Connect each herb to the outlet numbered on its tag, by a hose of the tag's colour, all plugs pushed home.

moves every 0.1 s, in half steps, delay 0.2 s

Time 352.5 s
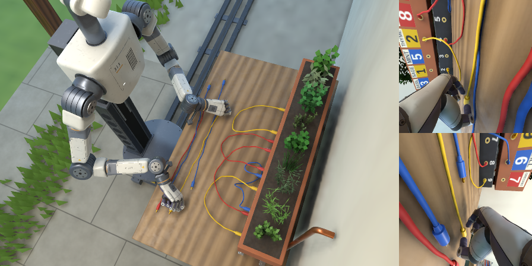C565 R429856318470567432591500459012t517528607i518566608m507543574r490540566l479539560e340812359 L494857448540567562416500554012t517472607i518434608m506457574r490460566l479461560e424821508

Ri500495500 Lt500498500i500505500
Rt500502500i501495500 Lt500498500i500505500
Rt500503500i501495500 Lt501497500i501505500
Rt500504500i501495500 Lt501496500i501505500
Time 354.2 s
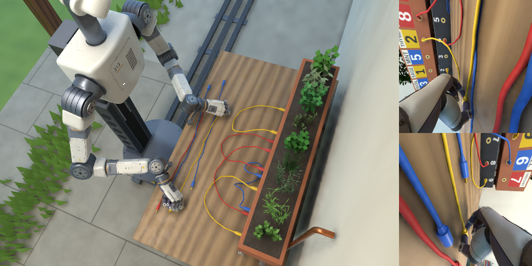C565 R429857318470567432591500459002t518533607i518558608m507543566r490541558l479541553e340812359 L494857448541567562416500555003t517467606i518442608m506456565r490459558l479460553e424821509

R548454546502484507500m500501498r500501499l500501499 L532460512496512504500t501497498i501505498
R562456563505476510500 L542464516492522506500r499499499l500499499
R570462571503470511500 L548472519489528509500t500497498r500498500
R575466575502464513500i502488493m500501500r499501499e558506493 L549478520489530509500i501505497
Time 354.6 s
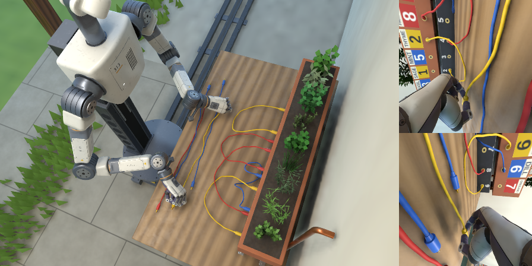C565 R437849325473567431594503466003t518533607i518557608m507544563r490542557l478542551e346814359 L499850450543569558420500560003t518467606i518442608m506455563r490458556l478459551e428819514

R576466574502462513500 L549478520489532509500t500495497i501506496
R573466574502464513500 L551478518492532509500t500494496i501507495
R575466575502464510500 L551476518493532507500t500493496i502508495
R575468575500464508500 L549478520493532507500t500492496i502510495
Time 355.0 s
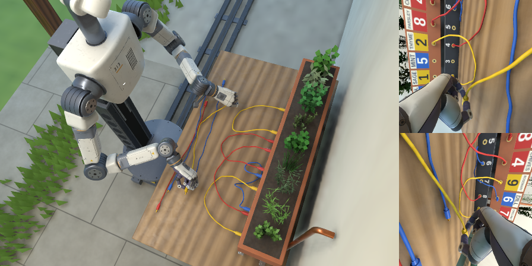C565 R451843338483566427599511488003t518533607i518557608m507545563r490542556l478542551e355815358 L508846453549575545433500574003t518467606i518442608m506455563r490457556l478458551e434814524

R575472575500462508500 L551482521495534509500t500491495i502511494
R575478575500462506500 L552490520496534507500
R575484575500462503500 L552496520497534506500t501489494i503512493
R576486577500462503500 L552498520497534503500
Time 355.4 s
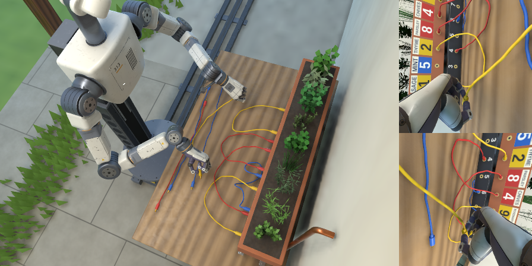C565 R469835356500565424597519517003t518533607i518557608m507545563r490542556l478542551e373816360 L520841456554580528455499589003t518467606i518442608m506455563r490457556l478458551e447802538

R576486577501462501500 L552498520499534501500
R578486578501462499500 L552500520499534499500
R576488577504462496500 L552500523500534497500
R576488577505462494500 L551502521500534494500
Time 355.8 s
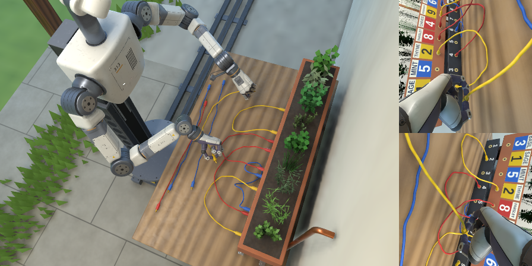C565 R484833370517565426589521540003t518533607i518557608m507545563r490542556l478542551e383815363 L530841459557581515475500597000t516465605i527444607m506455563r490457556l478458551e454792544

R575488575505462494500 L552500520498532493500t504491496i494510494
R570488571507464493500 L549500520500530492500
R570488568508466491500 L551498521500528492500t505491496e525474493
R570488568509466492500 L549500520500530492500t504493497i496510494r500500499e509508484
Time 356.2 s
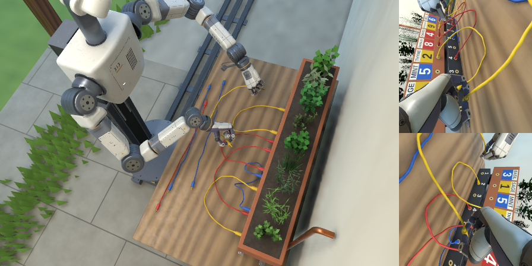C565 R500830386538566435576517562003t518533607i518557608m507545563r490542556l478542551e395812365 L541841463562578501499500600000t516465605i526444608m506455563r490457556l478458551e463780547

R572486573509464492500 L549500517497532489500t503497499i495506496m500499499e500534473
R573486574512464492500 L549500517496532486500e499540465
R576488574512464492500 L551500518496532486500i499506497
R564490560512472492500 L542500516497526489500i501505497
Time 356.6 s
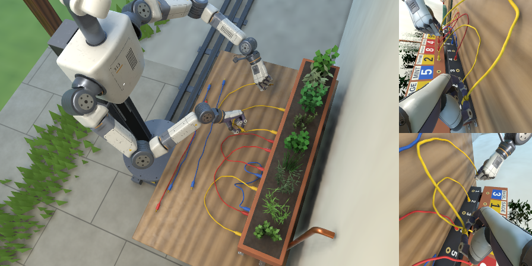C565 R518827404558567453556509582003t518533607i518557608m507545563r490542556l478542551e410805368 L553841468567573485522500597003t519466607i519442608m506455563r490457556l478458551e466782542

R545492543510480495500 L532498510497518492500t500495497
R524496524507488498500 L517498505500510494500
hold
hold
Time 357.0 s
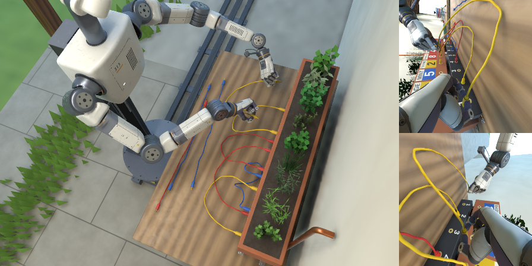C565 R530825416567567468542501591003t518533607i518557608m507545563r490542556l478542551e417800370 L561841470568568472537501593004t520467607i518443608m506454562r490457556l478458551e468785536

hold
R500500500 L499500501500500500500
hold
L500500500
